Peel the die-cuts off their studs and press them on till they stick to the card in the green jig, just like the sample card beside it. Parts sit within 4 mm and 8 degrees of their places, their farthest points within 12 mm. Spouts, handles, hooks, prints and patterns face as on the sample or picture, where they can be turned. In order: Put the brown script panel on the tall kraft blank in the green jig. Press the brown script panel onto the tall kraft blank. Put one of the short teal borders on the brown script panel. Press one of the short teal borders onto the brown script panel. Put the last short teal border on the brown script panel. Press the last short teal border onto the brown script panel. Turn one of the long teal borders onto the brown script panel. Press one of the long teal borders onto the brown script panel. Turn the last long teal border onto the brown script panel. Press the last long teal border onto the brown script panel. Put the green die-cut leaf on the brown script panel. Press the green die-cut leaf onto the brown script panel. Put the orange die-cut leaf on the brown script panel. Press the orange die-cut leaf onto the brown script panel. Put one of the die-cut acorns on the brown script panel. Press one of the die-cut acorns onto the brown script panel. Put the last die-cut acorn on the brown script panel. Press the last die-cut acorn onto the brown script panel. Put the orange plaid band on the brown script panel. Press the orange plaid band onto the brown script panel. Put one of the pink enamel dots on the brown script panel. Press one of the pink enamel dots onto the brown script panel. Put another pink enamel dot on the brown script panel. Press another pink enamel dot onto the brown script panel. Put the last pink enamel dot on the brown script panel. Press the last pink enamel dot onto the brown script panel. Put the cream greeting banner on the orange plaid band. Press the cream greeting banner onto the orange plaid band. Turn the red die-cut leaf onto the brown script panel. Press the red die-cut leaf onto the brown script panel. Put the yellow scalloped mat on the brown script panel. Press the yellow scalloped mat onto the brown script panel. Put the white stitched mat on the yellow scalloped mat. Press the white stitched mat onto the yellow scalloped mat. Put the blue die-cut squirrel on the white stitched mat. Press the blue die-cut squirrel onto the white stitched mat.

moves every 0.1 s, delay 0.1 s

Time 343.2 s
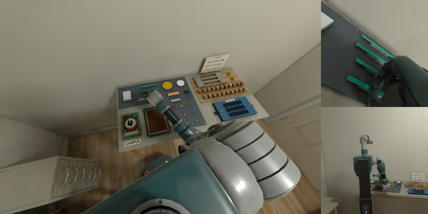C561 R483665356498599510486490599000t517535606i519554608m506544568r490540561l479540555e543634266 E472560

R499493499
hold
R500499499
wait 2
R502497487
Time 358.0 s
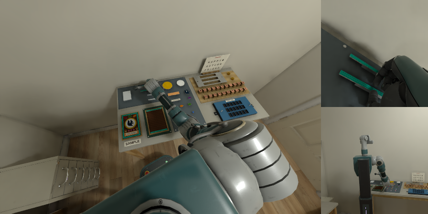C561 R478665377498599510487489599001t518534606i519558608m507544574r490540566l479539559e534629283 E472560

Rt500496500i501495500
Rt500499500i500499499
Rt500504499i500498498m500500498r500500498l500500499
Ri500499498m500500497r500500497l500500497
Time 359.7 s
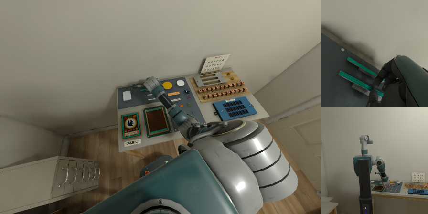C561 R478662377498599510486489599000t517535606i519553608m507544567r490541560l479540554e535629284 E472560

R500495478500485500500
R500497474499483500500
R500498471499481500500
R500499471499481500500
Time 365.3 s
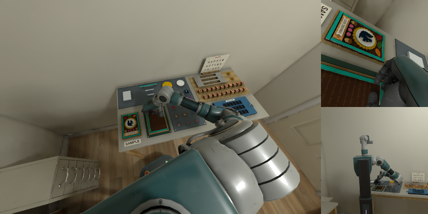C561 R481661323506600499401506509008t517531606i518563608m506543574r490540566l479540559e575613288 E472560

R496499533501520502500
R497499533501520502500
R497499532501520502500
R497500532502520502500e485511497
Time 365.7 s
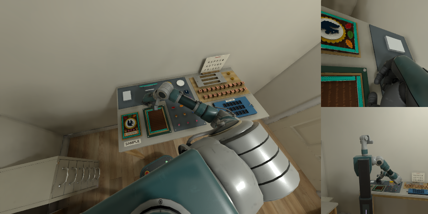C561 R480661339502600498408503539007t517531607i518563608m506543574r490540566l479540559e571616288 E472560

R497500532502520502500e482511497
R496499532502520502500
R497499532502520502500
R496500531503520502500
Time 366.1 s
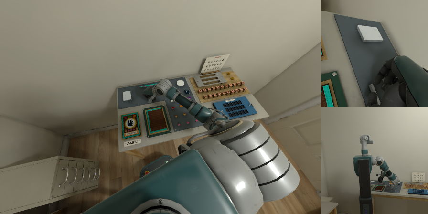C561 R479661352499600500422499563007t517531607i518563608m506543574r490540566l479540559e564620288 E472560

R497500531503520501500
R496499531503520501500
R496499532502520501500
R496499532503520501500
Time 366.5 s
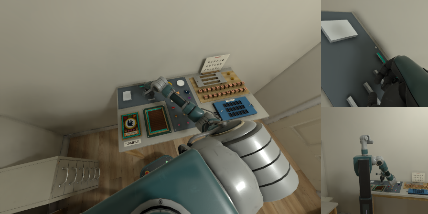C561 R478661364497600503440496580007t517531607i518563608m506543574r490540566l479540559e555623288 E472560

R496499531503520501500
R496499530503520501500
R497499530503519501500
R497501527503517500500
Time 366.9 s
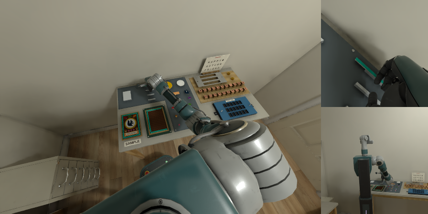C561 R476661379496600507467492594007t517531607i518563608m506543574r490540566l479540559e543625291 E472560

R497503523503515500500
R497506516502511500500
R499510508
R500509502501502500500
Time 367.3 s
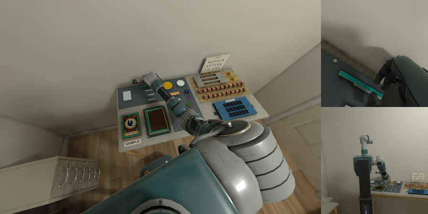C561 R476663388497599510485490598007t517531607i518563608m506543574r490540566l479540559e533624294 E472560

hold
hold
R499500498
hold
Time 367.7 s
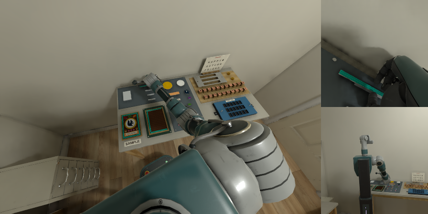C561 R476665388498599510486489598007t517531607i518563608m506543574r490540566l479540559e532624293 E472560

hold
R500499499
Rt500505500i501495500
hold
Ri500495500
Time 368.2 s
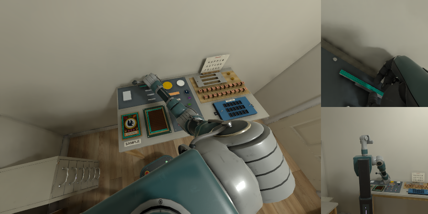C561 R476666388498599510486489598006t517532607i518562608m506543574r490540566l479540559e532624293 E472560

Ri500495500
Rt500497500i500495500
Ri501495500
Rt500499499i500499499
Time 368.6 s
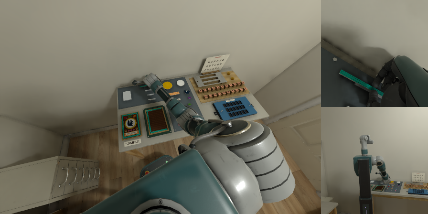C561 R476666388498599510486489598000t517534607i519555608m506543574r490540566l479540559e532624293 E472560

Rt500503498i500498498m500500498r500500499l500500499
Ri500498498m500500497r500500497l500500497
Rm500500497
Rm500500497r500500497
Rt500502499i500497499m500500497r500500497l500500498
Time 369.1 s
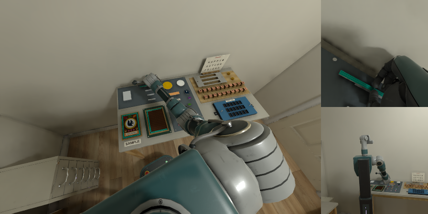C561 R476666388498599510486489598000t517535606i519554607m506543571r490540563l479540557e532624293 E472560

R499498499m500500497
R499496499r499501498l500501498
R499493499
R500491499
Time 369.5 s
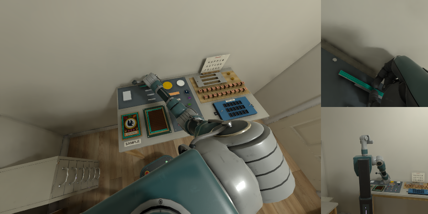C561 R476665388498599510486489598000t517535606i519554608m506544568r490540561l479540555e532624293 E472560

R500491499
R500494499
hold
hold
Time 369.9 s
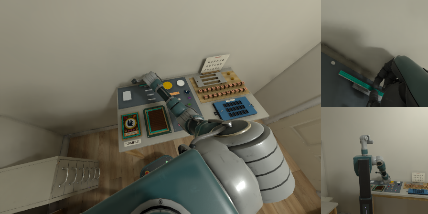C561 R476662388498599510486489598000t517535606i519554608m506544568r490541560l478541554e532624294 E472560

R503497492500495500500
R506494484500490500500
R509495475500485500500
R510497471499483500500
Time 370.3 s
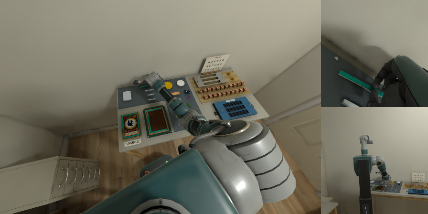C561 R477661384497599510478489597000t517535606i519554608m506544568r490541560l478541554e536624293 E472560

R511499470499481500500
R511499470499481500500
R511500469499480500500
R511500469499480500500
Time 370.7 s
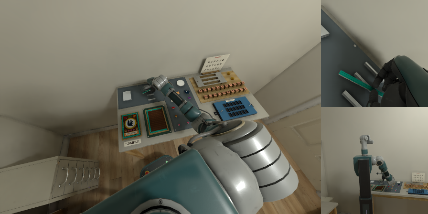C561 R481661374495600509457490590000t517535606i519554608m506544568r490541560l478541554e550625288 E472560

R512499470499481499500
R512499470499481499500
R512500469499481500500
R511500469499480500500
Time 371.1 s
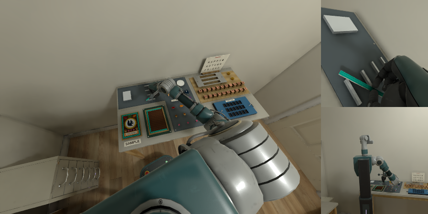C561 R486661361494600506432492572000t517535606i519554608m506544568r490541560l478541554e564621286 E472560

R511500469500481500500
R511499470500481500500
R511500469499481500500
R512499470499480499500
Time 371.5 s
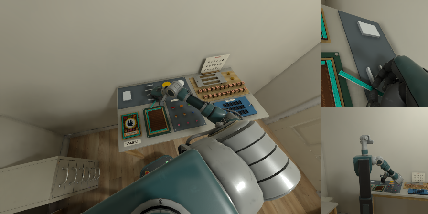C561 R490661349493600504415492552000t517535606i519554608m506544568r490541560l478541554e577615284 E472560

R511500469499480499500
R511499469499481499500
R511500469499481500500
R511499470500481500500
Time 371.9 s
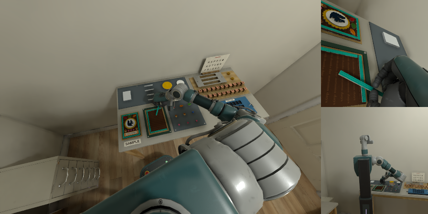C561 R494660336493600502404493527000t517535606i519554608m506544568r490541560l478541554e586606284 E472560

R512500469500481499500
R511500469500481499500
R510502471499482499500
R509504474499484500500
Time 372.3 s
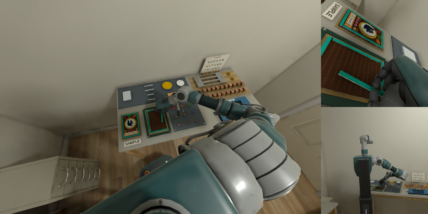C561 R499661324494600500400494501000t517535606i519554608m506544568r490541560l478541554e593599284 E472560

R507509480500488500500
R504514487500492499500
R501513493
R500509497
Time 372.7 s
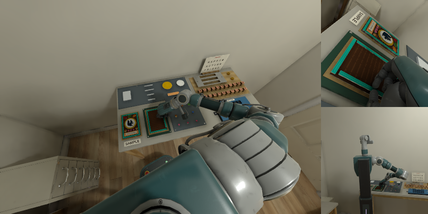C561 R501665318494600499401494486000t517535606i519554608m506544568r490541560l478541554e594598283 E472560

R500505499500500500500
hold
hold
Rt500501500i500498499
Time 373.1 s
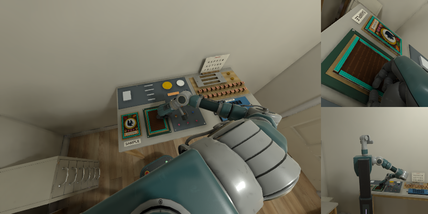C561 R502667318494600498401494485000t517535606i519554608m506544568r490541560l478541554e594599283 E472560

R499499499i500499500
Rt500499500i500501500
R500498499t500498500i500502500
R500495499t500497500i500503500
R501493499501500499500t500493500i499509500m500500502r500500502l500500502
R507494500501500496500t499490501i498512500m500500504r500499503l501498503
R513497501502500492500t500494501m500500505l500499504
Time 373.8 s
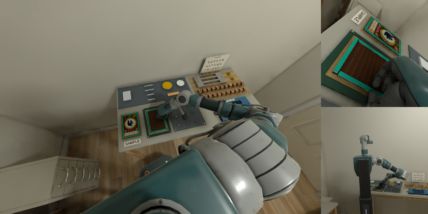C561 R502665317495600499401495485004t517531606i519558608m506543568r490541560l478541555e594598283 E472560

R514499501502500491500t500498500m500500504r500499503l501499503
R510501500501500493500i500502500l500500502
R505501499500500496500r500500502
R501501499m500500501
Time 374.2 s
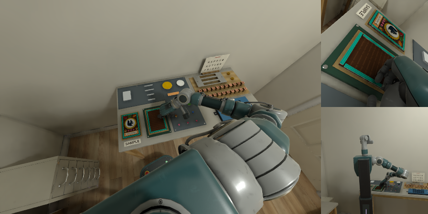C561 R507665318504600501401504485015t517525607i517567608m506543573r490540564l479539559e596595284 E472560

R500504499
R500508499
R500507498
hold
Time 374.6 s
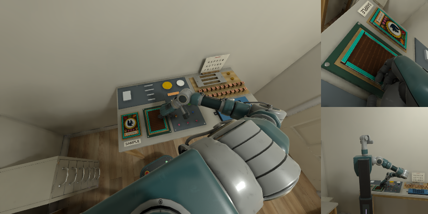C561 R507666318506600500401506485015t517526606i518567607m506543574r490540565l478539559e595596284 E472560

R501504498
Ri499502502
hold
R501501498i499503503
R501495498
R501490499501502499500i499503503
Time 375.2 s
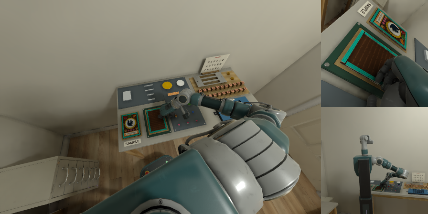C561 R507666318505600500401505486015t517526606i517567606m506543574r490540565l478539559e595596285 E472560

R500486500501507500500
R501488500500512501500i500499499
R504493501500516501500
R506497502500519502500
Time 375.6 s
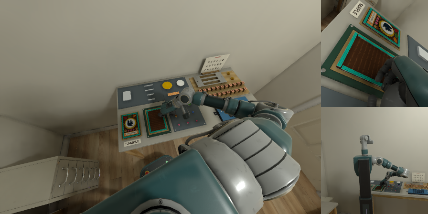C561 R508662318505600500400505497016t517526606i517569609m506543574r490540565l478539559e598592284 E472560

R507499503500520502500
R509499504500519502500
R510500505501519501500
R512499507501519501500
